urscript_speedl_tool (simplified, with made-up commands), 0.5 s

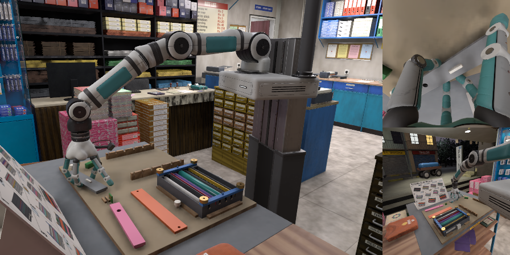R -368 456 900, -1 100 0, -64 0 -77, 44, tips 0 -30 147, 108 -35 133, 17 25 147, -17 25 146, -109 -35 132. Base. Camera 485, 1 27 96, 100 -2 0

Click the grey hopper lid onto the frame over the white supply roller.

speedl(in_tool([0.003, 0.000, -0.041, 0.00, 0.00, 0.00]), a=5)
rq_move(209)
set_thumb([0.000, 0.004, -0.003])
set_index([-0.017, 0.006, 0.012])
set_middle([-0.002, -0.003, -0.002])
set_ring([0.002, -0.003, -0.003])
set_little([0.016, 0.006, 0.012])
set_base([0.000, 0.000, 0.000])
